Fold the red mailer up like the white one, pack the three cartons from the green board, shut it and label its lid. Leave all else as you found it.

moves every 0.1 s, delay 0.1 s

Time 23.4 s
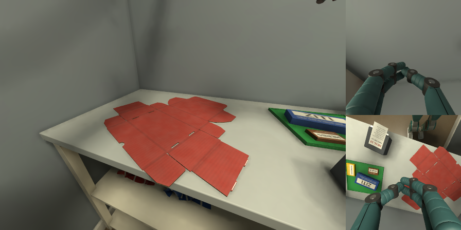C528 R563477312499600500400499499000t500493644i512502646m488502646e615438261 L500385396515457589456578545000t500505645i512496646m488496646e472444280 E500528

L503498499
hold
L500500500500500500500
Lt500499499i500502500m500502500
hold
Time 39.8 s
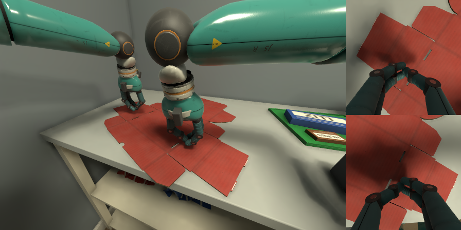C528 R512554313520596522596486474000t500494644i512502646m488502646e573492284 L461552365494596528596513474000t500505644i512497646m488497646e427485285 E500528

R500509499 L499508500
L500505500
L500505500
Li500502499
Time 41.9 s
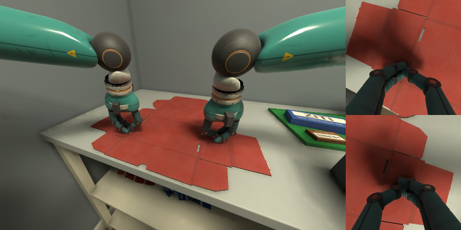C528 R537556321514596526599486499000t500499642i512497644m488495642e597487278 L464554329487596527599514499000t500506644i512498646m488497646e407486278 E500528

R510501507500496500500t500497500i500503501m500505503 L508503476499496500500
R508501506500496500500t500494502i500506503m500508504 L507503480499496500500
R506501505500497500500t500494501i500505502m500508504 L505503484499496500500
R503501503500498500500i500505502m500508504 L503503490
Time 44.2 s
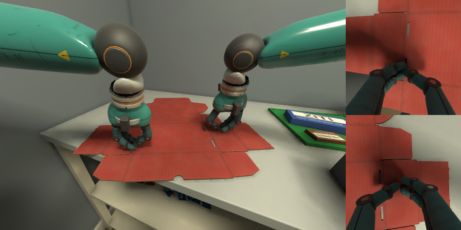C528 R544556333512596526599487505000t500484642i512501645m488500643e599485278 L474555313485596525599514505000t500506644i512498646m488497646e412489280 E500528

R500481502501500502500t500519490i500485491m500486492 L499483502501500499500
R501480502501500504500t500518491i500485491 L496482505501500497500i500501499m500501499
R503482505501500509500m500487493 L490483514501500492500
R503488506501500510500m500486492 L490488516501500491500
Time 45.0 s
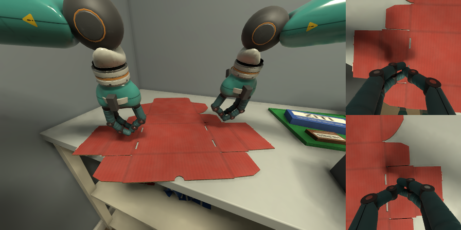C528 R545546336500596528600498505000t500493640i512495642m488496642e605481275 L471545318495596527600504505000t500506644i512497646m488497646e404484277 E500528

R501498501500500502500t500499500i500500499m500500501 L498498504500500498500
R502496502501500504500t500494502i500504502m500504502 L495496508501500496500
R502496503501501505500t500490504i500507504m500507504 L493496509501500495500
R501496503500501506500i500507503m500507503 L494496509501500494500
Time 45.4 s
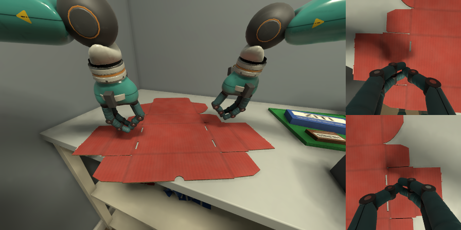C528 R545545336496596529600503504000t500488642i512499644m488499644e607480274 L470544321499596529600499505000t500506644i512497646m488497646e401483275 E500528

R502495503500500506500t500498501i500501501m500502501 L494495510501500494500
R502495504501500505500t500515494i500489494m500489494 L494495510501500494500
R502495503501500505500t500527485i500479487m500479487 L494495510501499495500
R502495503500500506500t500526485i500480487m500479487 L493495510501500494500
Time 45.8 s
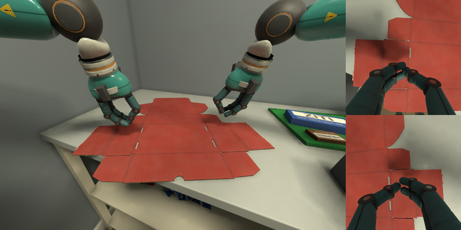C528 R546542338488595530599511504000t500491641i512497643m488497643e610480272 L467541325507595530599491505000t500506644i512497646m488497646e397483273 E500528

R504491505500501509500t500516491i500487492m500487492 L489491518502500490500
R504487509502501513500t500508496i500493496m500493496 L483486526503500486500
R504484510502500516500t500502499i500497499m500498499 L480484530503500483500
R505485509502500516500t500496501i500502501m500502501 L480484530504500483500
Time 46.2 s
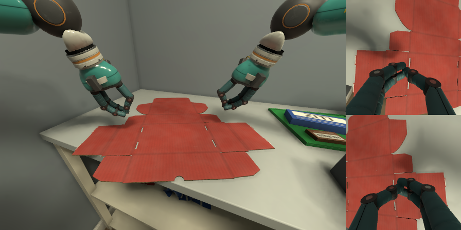C528 R547537341471590531596529503000t500492640i512496643m488497643e615480268 L461536335526591533596472504000t500506644i512497646m488497646e389482267 E500528

R504490506502500510500t500491503i500506503m500506503 L487490520503499489500
Rt500490503i500507503m500507503
R500500501t500492503 L500499501
Rt500507497i500495497m500495497
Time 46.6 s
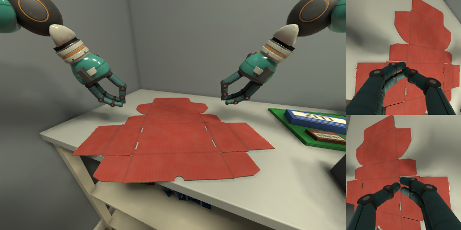C528 R548534343463587533593537504001t500484643i512502645m488502645e617481266 L458533340534587536593462504000t500506644i512497646m488497646e387482265 E500528

Rt500522490i500484491m500484491
Rt500529484i500478486m500478486
Rt500521488i500483489m500483489
Rt500513494i500489494m500489494
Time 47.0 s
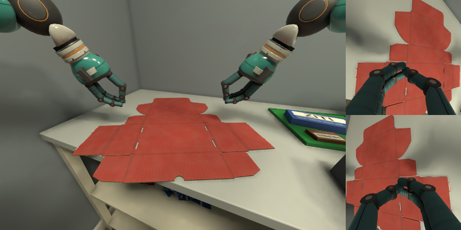C528 R548534343464587533593537504000t500494639i512496642m488496642e617481266 L458533340534587536593462504000t500506644i512497646m488497646e387482265 E500528

R501502502499500501500t500505497i500494497m500494497 L499502502500500499500
R509511514497499506500t500499500i500499500m500499500 L490511513498501494500
R517521527495498511500t500494502i500503502m500503502 L481521525496502489500
R520529532495497513500t500489504i500507504m500507504 L477528529496502487500
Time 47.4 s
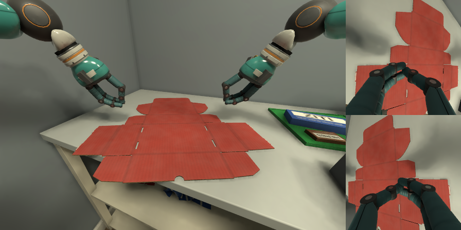C528 R551539349456585529589545504000t500491640i512497643m488497643e614485267 L454537345542585532589455504000t500506644i512497646m488497646e388486265 E500528

R518531529496498512500i500507503m500507503 L480530527497502487500
R512533517497499507500 L487533516498502492500
R505533507t500510496i500493496m500493496 L494534506
R502526501500500500500t500524489i500482490m500482490 L499526501500500500500
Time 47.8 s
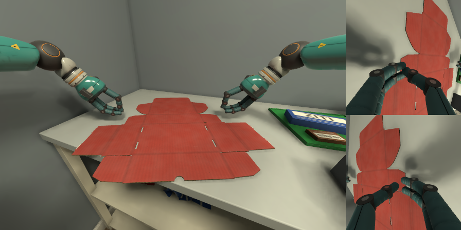C528 R555552357445580523583556503002t500483643i512503646m488503646e606494271 L449551353553580528583444503000t500506644i512497646m488497646e394495266 E500528

R501517500t500529484i500477486m500477486 L500517500
R500508500t500519489i500484490m500485490 L500507500
Rt500511494i500490494m500490494
Rt500504498i500496498m500496498
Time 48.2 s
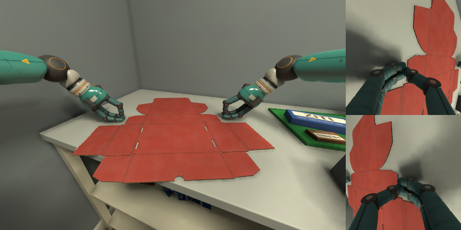C528 R555557357445580524583556503000t500493640i512496643m488496642e604497271 L449555353553580528583444503000t500506644i512497646m488497646e395498266 E500528

R500500500t500498500i500501500m500500501
Rt500493502i500505502m500505502
Rt500490504i500507503m500507503 Lt500498500
R500501500 L500501500
R500502500t500500501i500500501m500500501 L500503500
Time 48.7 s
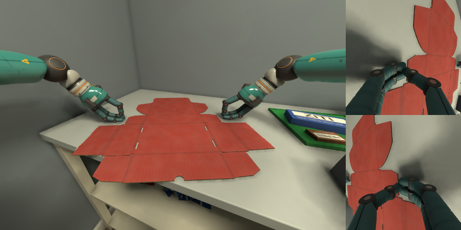C528 R555557357445580524583556503000t500486642i512501645m488501645e604497271 L449555353553580528583444503000t500505645i512497646m488497646e395498266 E500528

R500503500t500516493i500488494m500488494 Lm500501500
Rt500528485i500478487m500480488
Rt500525485i500480487m500481487
Rt500515491i500487492m500487492 L501502500t500499499
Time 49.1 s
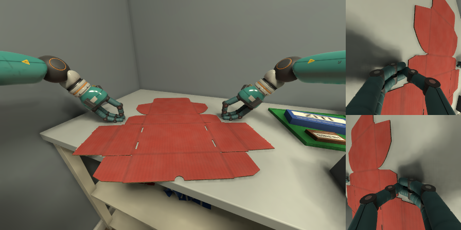C528 R555558357445580524583556503000t500493640i512496643m488496643e604497271 L448555353553580528583444503000t500506645i512497646m488499645e395498266 E500528

Rt500507496i500493496m500493496
Rt500501500i500498499m500498499
R500500501t500495502i500503501m500502501 Lt500498499
R500502501t500490504i500507503m500507503
Rt500490503i500507503m500507503
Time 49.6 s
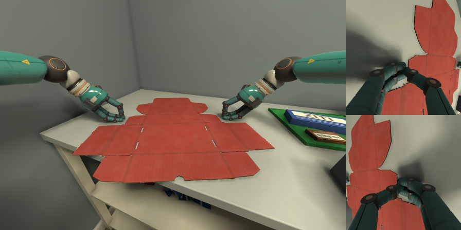C528 R555558357445580524583556503000t500491640i512498644m488498643e604497271 L448556353553580528583444503000t500506645i512497646m488499645e395498266 E500528

R500502500t500491503
Rt500499500i500501500m500504502 Lm500499500
Rt500514494i500489494m500494497
Rt500527486i500479488m500485491
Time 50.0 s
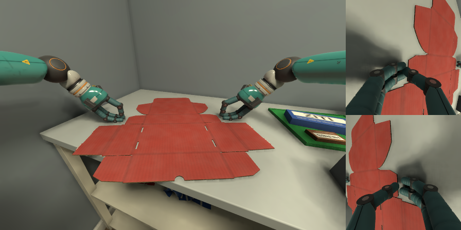C528 R555558357445580524583556503000t500483643i512503646m488498644e604497271 L448556353553580528583444503000t500506645i512497646m488499645e395498266 E500528

R500502500t500527485i500479487m500483489 L502502500
R496500500t500518490i500486492m500487492 L504501500m500499501
R494499500t500510495i500492496m500492496 L507501500
R493498500t500504498i500496498m500497498 L508501500
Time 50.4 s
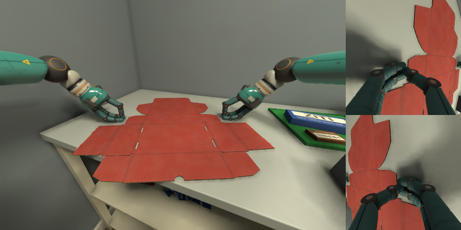C528 R555558357445580523583556503000t500493640i512496642m488496642e603497271 L449555353553580528583444503000t500506645i512497646m488498645e395498267 E500528

R493498500t500498501i500501501m500501501 L508501500t500499499
R493497500t500492503i500505503m500506503 L508500500
R494498500t500490503i500507503m500507503 L507500500
Li500502499m500501500
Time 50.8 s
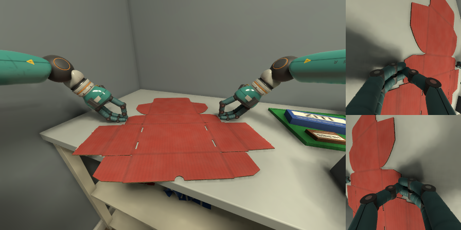C528 R552557357445580524583556503000t500488642i512499645m488499644e603497271 L452555353553580528583444503000t500506644i512497646m488498646e396498267 E500528

Rt500504498i500497498m500498499
Rt500519491i500486492m500488493
Rt500529484i500477486m500480488 Lt500498500
R500500501t500523487i500482489 Li500501500m500499500
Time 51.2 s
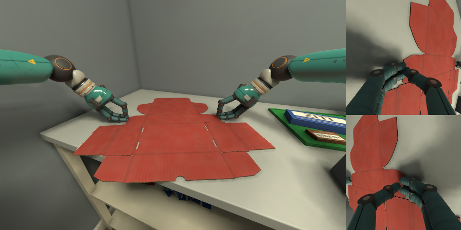C528 R551557357445580523583556503000t500491640i512497643m488497643e603497272 L453555353553580528583444503000t500506644i512498646m488498646e396498267 E500528

Rt500513493i500489494m500489494 Li500502499m500501500
Rt500506497i500494497m500494497 L501500501i500501499m500499500
R498497500500500502500t500500499i500499500m500499500 L502498501500500498500i500501499m500501500
R497495500500500504500t500494502i500503502m500503502 L503496500500500496500i500502499
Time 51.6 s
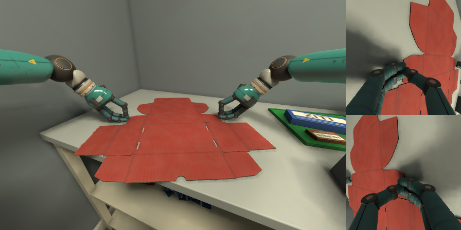C528 R551557357445580524583556503000t500493640i512497643m488497643e603497272 L453555353553580528583444503000t500506645i512497646m488497646e396498267 E500528

R497493500500500506500t500490503i500507503m500507503 L503493500500500494500i500501499
R498492499500500508500t500491504i500507503m500507503 L502491500501499492500i500503499
R499490499500500510500 L501490500501499490500i500501499
R500489500499500511500t500508497i500494497m500494497 L500489500500500489500
